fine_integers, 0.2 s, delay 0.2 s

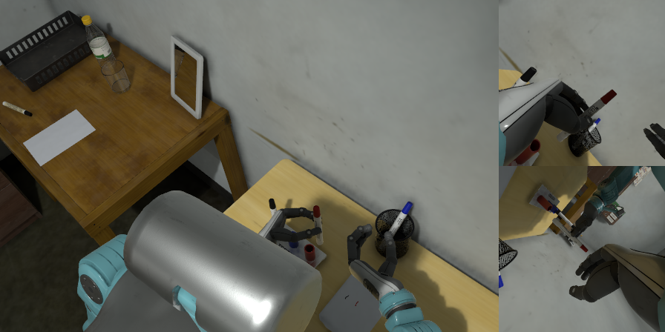R 458 -32 965, 96 29 0, -29 96 -1, 24, tips 15 27 125, 21 66 125, 4 66 125. L 449 112 890, 52 -85 2, -85 -52 0, 11, tips 15 -33 124, 21 -59 125, 4 -59 125. Base. Camera 1 -228 1836, 42 47 -78, 60 -79 -16
45806,-3219,96538,-2412,15553,2221,2374,1504,2745,12469,2129,6595,12520,437,6642,12522,44905,11210,89033,15801,-8861,16175,1096,1506,-3347,12435,2121,-5940,12488,400,-5945,12476,0,0,0

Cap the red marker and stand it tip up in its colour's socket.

45821,-3231,96527,-2408,15556,2215,2395,1495,2759,12469,2127,6619,12516,440,6702,12517,43916,13685,86088,15787,-8797,16196,0,1476,-4460,12119,2079,-5350,12290,455,-5461,12296,-3,28,1
